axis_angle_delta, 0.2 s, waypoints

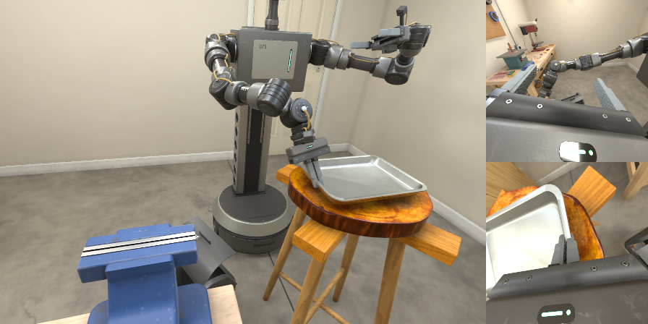R 776 -84 890, 52 22 -83, 0 -97 -26, 3. L 515 170 1259, 9 -99 -7, -94 -6 -34, 110. Camera 1298 -463 1264, -85 25 -47, 25 97 5

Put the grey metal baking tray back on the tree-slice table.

right position: -0.1 0.4 -1.0; rotation: 0.98 -0.09 0.18 1.0; gripper: 0.0
left position: 0.0 -0.1 0.1
